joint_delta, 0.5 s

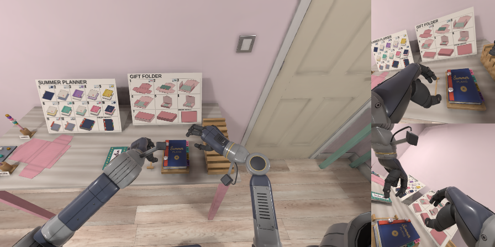R joints -33 1 41 111 71 -58 -62, 485 -68 202, 54 54 -64, 45 46 77, 40, tips 15 19 125, 24 74 126, 6 74 125, -10 40 66, -21 39 60. L joints 51 37 -89 121 3 -83 77, 470 96 148, 24 -30 -92, -93 -34 -14, 40, tips 15 -19 125, 24 -74 125, 6 -74 125, -10 -40 66, -22 -39 60. Torso joints 599. Base. Camera 114 -6 663, 71 -6 -70, -8 -100 0

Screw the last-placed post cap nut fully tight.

R500501500497501500498499t500500500i500500500m500500500r500500499l500500500 L783434271592368604635499t500500500i501499500m500500500l500500500 B500500500
